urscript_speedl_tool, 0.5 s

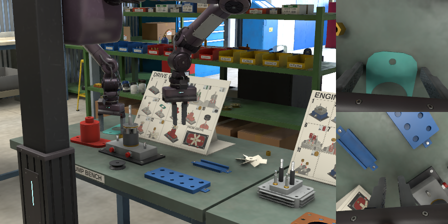R 35 411 1589, 0 100 0, -97 0 -23, 20. L -253 562 2034, 0 100 0, -90 0 44, 99. Base. Camera 574, 0 23 97, 100 1 0

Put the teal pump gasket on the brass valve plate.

speedl(in_tool([0.001, 0.000, 0.000, 0.00, 0.00, 0.00]), a=5) # right
rq_move(209) # right
speedl(in_tool([0.001, 0.001, 0.002, 0.00, 0.00, 0.00]), a=5) # left
rq_move(66) # left
set_base([0.000, 0.000, 0.000])
